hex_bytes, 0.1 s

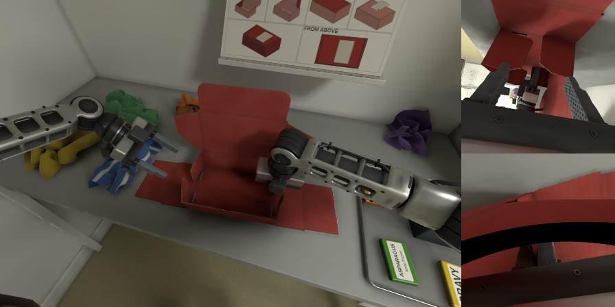R 124 502 309, 3 99 15, 97 0 -24, 2. L -165 417 341, 75 65 -13, 21 -5 98, 74. Base. Head 9 49. Camera 1359, 0 75 66, 100 0 0

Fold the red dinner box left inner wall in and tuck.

800800800800800800FFF8307D479A82380E9C4592800800800800800
